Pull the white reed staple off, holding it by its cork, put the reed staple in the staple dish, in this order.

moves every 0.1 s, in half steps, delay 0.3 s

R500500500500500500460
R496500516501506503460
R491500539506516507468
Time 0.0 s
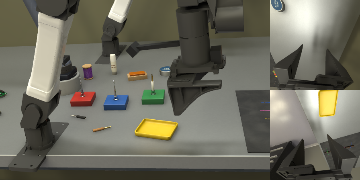C526 R515602439498600501524499597075 L550603583498600499523501597075

R483502564510524513500
R479504586512530518500
R477504596514534518500
R476504600514536518500
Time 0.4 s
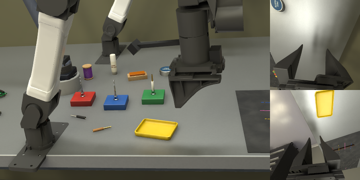C526 R515602443496600503530498595030 L550603583498600499523501597075

R474502599514538520500
R476498600514538520500
R476494600514536518500
R475494604515536517500
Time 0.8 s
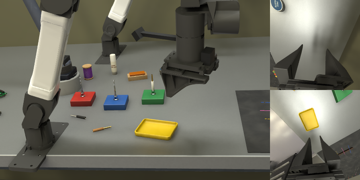C526 R511603460487598514550495587030 L550603583498600499523501597075

R475494604515536517500
R476494605515538517500
R478496601513538516500
R479496599514536514500
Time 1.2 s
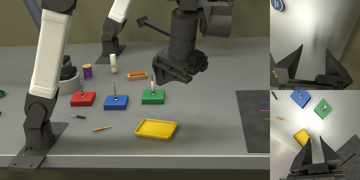C526 R507603478480594526569495572030 L550603583498600499523501597075

R482496590512532513500
R486496574511526511500
R491496550508518507500
R494496528
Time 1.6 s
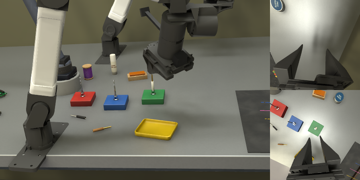C526 R504604496477589539584498554030 L550603583498600499523501597075

hold
R498494506503502499500
R498494506503502499495
R498506506
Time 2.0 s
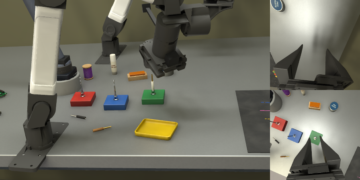C526 R502604504477587544589501545030 L550603583498600499523501597075

R497524501502500501500
R498540499503500503500
R498554499502498505500
R499562497503496508500
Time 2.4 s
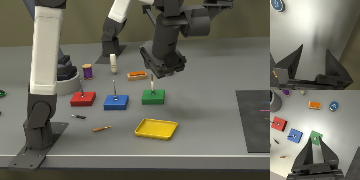C526 R502605504477587544589501545025 L550603583498600499523501597075

R498560495
R498548493502498507500
R498536495
R499526497
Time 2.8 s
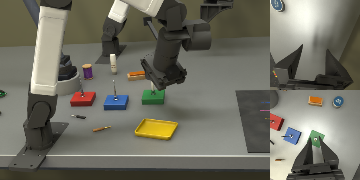C526 R502615503474586544588503546025 L550603583498600499523501597075

hold
hold
R499508497501500503475
hold
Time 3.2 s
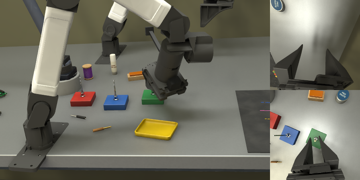C526 R502619503472586544588505547025 L550603583498600499523501597075

hold
hold
R497506497502498501500
hold
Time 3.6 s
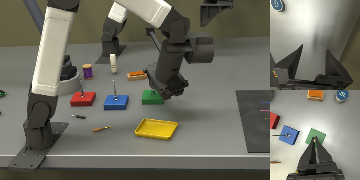C526 R502619503472585544589505546007 L550603583498600499523501597075

hold
R497488497
R499466497
R501442498
R501424498
R500414500
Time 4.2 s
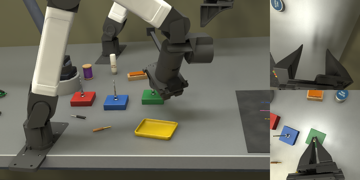C526 R502618503472585544589506545006 L550603583498600499523501597075

R500416500
R500440500
R500466500
hold
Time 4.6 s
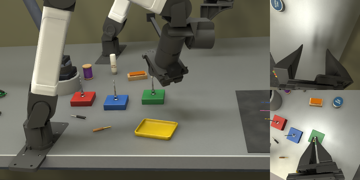C526 R502608503471585544589507546006 L550603583498600499523501597075

hold
R502488484495498492500
R504490467484498487500
R506490446472498483500
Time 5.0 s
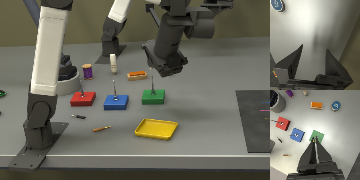C526 R502603503470585544588507546006 L550603583498600499523501597075

R506492436467498481500
R504490429465498480500
R500488427463498479500
R496490428463500479500
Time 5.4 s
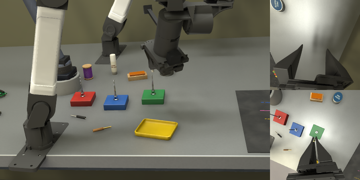C526 R503604496476591533588507546006 L550603583498600499523501597075

R492494428464500482500
R492500428463500484500
R498506428462500483500
R501510432462500483500
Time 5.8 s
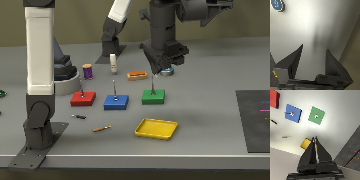C526 R504603484489599510589505545006 L550603583498600499523501597075

R500514434462500481500
R501520438464500482500
R502526441462500481500
R501532447464500482500
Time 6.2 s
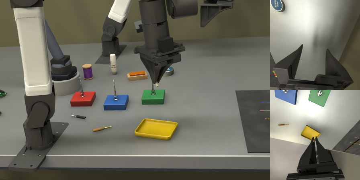C526 R504605471499599486589507544006 L550603583498600499523501597075

R498538454465500480500
R499540465470500484500
R499536476475500486500
R499524485
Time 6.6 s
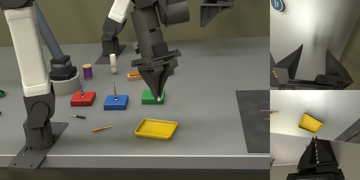C526 R504611461510593464590507543006 L550603583498600499523501597075

hold
R499500497497502497500
hold
hold
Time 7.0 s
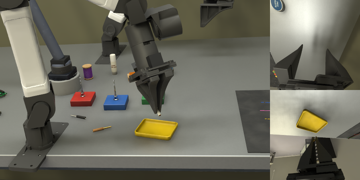C526 R504617456516586452590507543006 L550603583498600499523501597075

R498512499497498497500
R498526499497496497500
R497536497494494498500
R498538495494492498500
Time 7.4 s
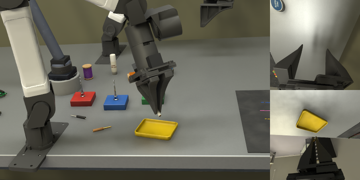C526 R504618456516586452590507543006 L550603583498600499523501597075

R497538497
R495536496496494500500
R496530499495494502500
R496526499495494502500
